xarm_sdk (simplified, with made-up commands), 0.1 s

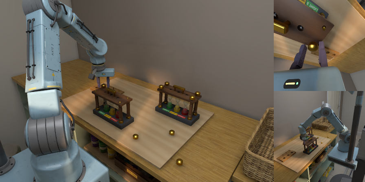R 462 260 165, 0 1 -100, -67 74 1, 36. Base. Camera -135 -514 614, 67 59 -45, 65 -76 -1
arm.set_servo_cartesian([461.8, 260.0, 165.0, 179.5, 0.1, -137.9])
arm.set_gripper_position(426)
base.move(0.0, 0.0, 0.0)

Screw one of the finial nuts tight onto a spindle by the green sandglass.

arm.set_servo_cartesian([456.9, 252.4, 165.0, 179.5, 0.1, -109.4])
base.move(0.0, 0.1, 0.0)
